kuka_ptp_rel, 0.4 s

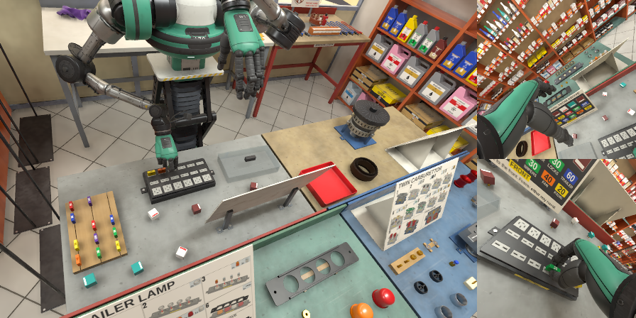R joints -16 43 -32 126 -9 -63 59, 317 -173 64, 3 1 -100, 100 -7 3, 4, tips 15 36 124, 24 54 126, 7 55 125, -10 42 56, -22 41 51. L joints 97 0 -59 76 52 -108 61, 490 -85 554, 0 0 -100, -100 0 0, 96, tips 15 12 123, 21 -106 124, 4 -106 125, -13 -107 122, -28 -104 102. Torso joints 441. Base. Camera 940 -365 871, -52 43 -74, 45 87 19

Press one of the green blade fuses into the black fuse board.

R: PTP_REL {A1 0.08, A2 -0.53, A3 -0.35, A4 -1.00, A5 -0.54, A6 0.64, A7 0.11}
R: GRIP(0.4)
R: SET_thumb({thumb_x 2.2, thumb_y 15.9, thumb_z -9.8})
R: SET_index({index_x -2.4, index_y -8.5, index_z -4.9})
R: SET_middle({middle_x -0.9, middle_y -7.2, middle_z -4.9})
L: PTP_REL {A1 -0.01, A2 0.00, A3 -0.01, A4 -0.10, A5 -0.01, A6 0.07, A7 -0.07}
